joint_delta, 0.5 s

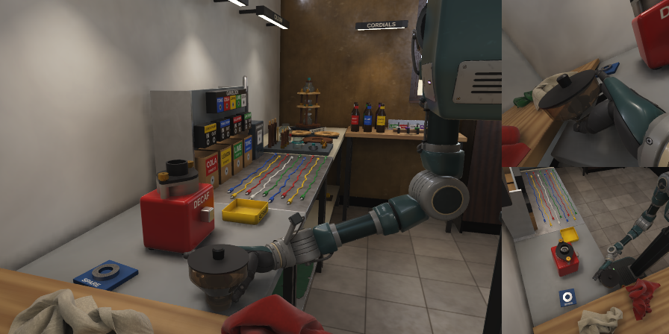R joints -6 1 -16 76 111 -30 -51, 453 97 759, 16 94 -31, 97 -9 22, 88, tips 13 9 126, 27 143 97, 4 79 127, -13 74 122, -39 124 85. Torso joints 753. Base. Camera 183 679 1167, 32 -92 -25, -94 -33 -1

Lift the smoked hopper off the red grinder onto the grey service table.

R500499501499500499499508t501491499i500500500m500518500r501518501
